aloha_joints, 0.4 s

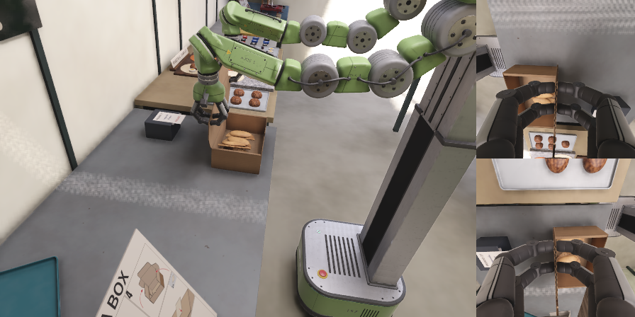R joints 2 39 39 23 56 -131 -133, 660 -186 205, -4 14 -99, -100 0 4, 0, tips 19 -7 130, 18 6 130, -18 6 130, -18 -8 131. L joints 1 42 27 36 61 -138 -126, 663 167 208, -4 -15 -99, 100 0 -4, 0, tips 19 8 130, 18 -6 130, -18 -6 130, -18 8 130. Torso joints 752. Base. Camera 490 1027 697, 7 -81 -58, -99 -14 7
[0.010, 0.740, 0.476, 0.635, 1.069, -2.407, -2.194, 0.00, 0.019, 0.008, 0.130, 0.018, -0.006, 0.130, -0.018, -0.006, 0.130, -0.018, 0.008, 0.130, 0.041, 0.688, 0.684, 0.400, 0.973, -2.279, -2.317, 0.00, 0.019, -0.007, 0.130, 0.018, 0.006, 0.130, -0.018, 0.006, 0.130, -0.018, -0.008, 0.131, 0.752, 0.000, 0.000, 0.000]

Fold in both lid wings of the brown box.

[0.007, 0.709, 0.527, 0.620, 1.079, -2.425, -2.085, 0.00, 0.019, -0.008, 0.118, 0.018, 0.017, 0.111, -0.018, 0.018, 0.111, -0.018, -0.018, 0.110, 0.039, 0.647, 0.747, 0.387, 0.979, -2.289, -2.211, 0.00, 0.019, 0.007, 0.118, 0.018, -0.017, 0.110, -0.018, -0.018, 0.110, -0.018, 0.018, 0.110, 0.752, 0.000, 0.000, 0.000]
